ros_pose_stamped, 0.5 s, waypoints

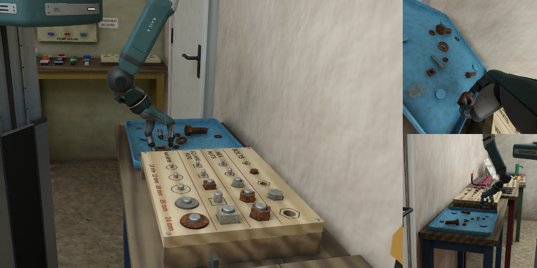R 324 185 56, 8 -9 -99, 73 68 0, 13, tips 15 28 124, 15 68 125, 6 44 64. Base. Camera 817 -826 486, -32 89 -32, 93 36 5
pose: {position: {x: 0.3239, y: 0.1852, z: 0.0558}, orientation: {x: 0.400, y: 0.914, z: -0.024, w: 0.056}}
gripper: {position: 0.0131}
thumb: {thumb_x: 0.0152, thumb_y: 0.0278, thumb_z: 0.1239}
index: {index_x: 0.0152, index_y: 0.0682, index_z: 0.1253}
middle: {middle_x: 0.0063, middle_y: 0.0437, middle_z: 0.0642}
base: {forward: 0.0000, left: 0.0000, turn_left: 0.000}

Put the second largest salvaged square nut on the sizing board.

pose: {position: {x: 0.3552, y: 0.1537, z: 0.1050}, orientation: {x: 0.459, y: 0.887, z: -0.027, w: 0.054}}
gripper: {position: 0.0000}
thumb: {thumb_x: 0.0154, thumb_y: 0.0358, thumb_z: 0.1219}
index: {index_x: 0.0162, index_y: 0.0598, index_z: 0.1236}
middle: {middle_x: 0.0063, middle_y: 0.0447, middle_z: 0.0624}
base: {forward: -0.0003, left: 0.0000, turn_left: 0.000}
